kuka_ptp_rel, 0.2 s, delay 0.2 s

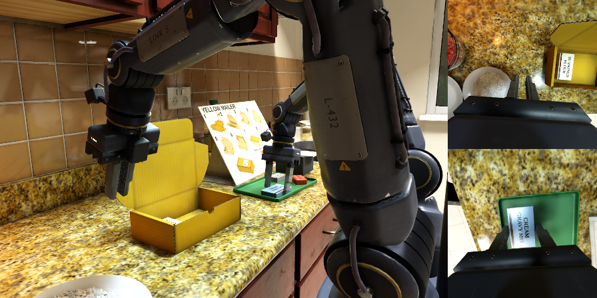R joints -5 22 -30 101 7 56 -109, 431 -316 28, 3 24 -97, 99 -14 -1, 58. L joints -3 8 2 99 -23 55 6, 484 247 162, 34 -4 -94, -10 -99 0, 13. Torso joints 499. Base. Camera 5 635 341, 54 -82 -19, -84 -54 -2

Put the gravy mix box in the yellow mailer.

R: PTP_REL {A1 -0.02, A2 -0.17, A3 -0.03, A4 0.22, A5 -0.07, A6 -0.08, A7 -0.01}
R: GRIP(44.3)
